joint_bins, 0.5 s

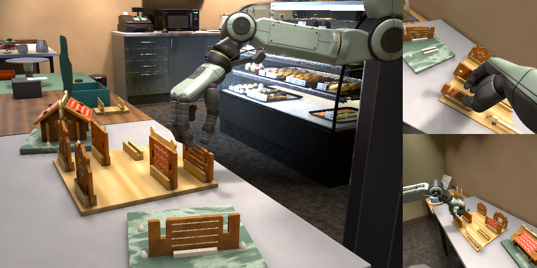R joints 25 -11 111 19 -67 -24, 475 -91 100, 0 8 -100, 100 -2 0, 18, tips 20 38 148, 30 75 150, 8 75 150, -14 48 79. Torso joints 822. Camera 898 668 371, -47 -83 -29, -87 49 1

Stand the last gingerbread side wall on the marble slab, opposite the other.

128 128 112 131 144 122 20 127 131 128 128 123 128 128 124 128 128 128 129 128
